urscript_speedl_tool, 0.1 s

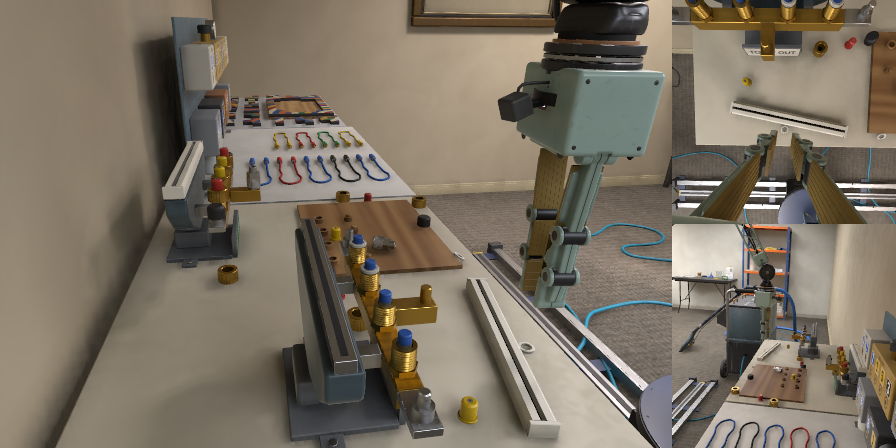R 248 279 493, -1 100 -1, -4 1 100, 28. Base. Camera 379, 0 39 92, 100 -1 0

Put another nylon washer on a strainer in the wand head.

speedl(in_tool([-0.003, 0.003, 0.051, 0.00, 0.00, 0.00]), a=5)
rq_move(215)
set_base([0.000, 0.000, 0.00])
